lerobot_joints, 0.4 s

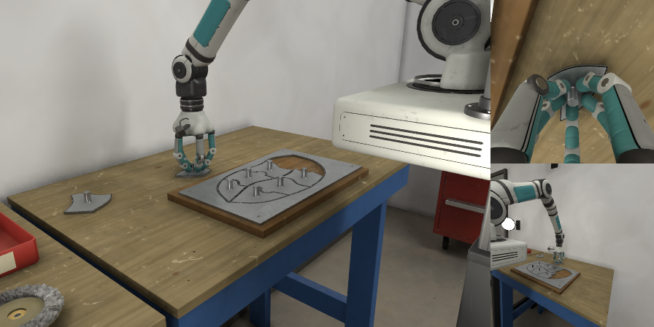R joints -9 52 89 0 39 31, 643 97 23, 0 0 -100, 93 -36 0, 22, tips 0 -18 147, 20 -6 147, 12 16 147, -11 15 147, -16 -5 147. Torso joints 770. Base. Camera -162 757 380, 65 -69 -32, -73 -68 -1
{"j1.pos": -9.3, "j2.pos": 51.9, "j3.pos": 88.7, "j4.pos": 0.2, "j5.pos": 39.2, "j6.pos": 30.5, "grip.pos": 14, "thumb_x.pos": 0.0, "thumb_y.pos": -17.7, "thumb_z.pos": 146.6, "index_x.pos": 20.5, "index_y.pos": -6.3, "index_z.pos": 146.6, "middle_x.pos": 11.8, "middle_y.pos": 16.5, "middle_z.pos": 146.7, "ring_x.pos": -11.2, "ring_y.pos": 15.1, "ring_z.pos": 146.8, "little_x.pos": -16.2, "little_y.pos": -5.2, "little_z.pos": 147.1, "t1.pos": 770.2, "forward.pos": 0.0, "left.pos": 0.0, "turn_left.pos": 0.0}

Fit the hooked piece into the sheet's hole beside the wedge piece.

{"j1.pos": -9.3, "j2.pos": 51.8, "j3.pos": 88.8, "j4.pos": 0.2, "j5.pos": 39.2, "j6.pos": 30.5, "grip.pos": 0, "thumb_x.pos": 0.0, "thumb_y.pos": -9.4, "thumb_z.pos": 146.7, "index_x.pos": 12.6, "index_y.pos": -3.8, "index_z.pos": 146.7, "middle_x.pos": 7.1, "middle_y.pos": 9.8, "middle_z.pos": 146.8, "ring_x.pos": -5.6, "ring_y.pos": 7.9, "ring_z.pos": 147.0, "little_x.pos": -7.2, "little_y.pos": -2.1, "little_z.pos": 146.8, "t1.pos": 770.2, "forward.pos": 0.0, "left.pos": -0.2, "turn_left.pos": 0.0}
